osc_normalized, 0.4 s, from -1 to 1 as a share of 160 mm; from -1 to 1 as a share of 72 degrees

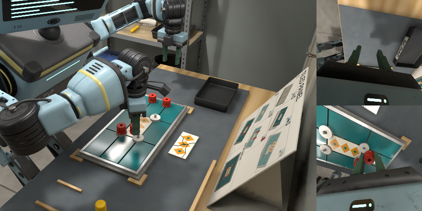R 510 -88 97, 0 0 -100, 61 -79 0, 28. L 433 348 121, 1 1 -100, 100 -8 1, 47. Base. Camera 874 -727 666, -34 76 -55, 90 44 4

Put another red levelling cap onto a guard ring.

[0.001, 0.101, -0.095, -0.005, 0.003, 0.212, 1.00, 0.000, 0.000, 0.000, 0.000, 0.000, 0.000, 0.15, 0.000, 0.000, 0.000]
